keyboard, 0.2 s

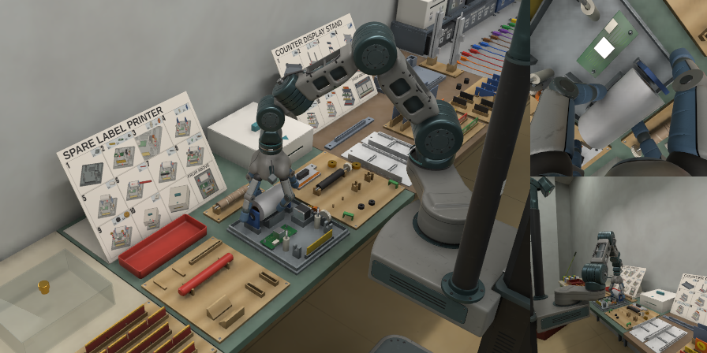R 28 1065 1402, 1 100 -1, -74 1 68, 54, tips 0 -35 156, 98 0 156, 0 37 157, -102 0 154. Base. Camera 1130, 1 58 82, 100 -2 0

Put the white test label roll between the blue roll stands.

> f4 x15
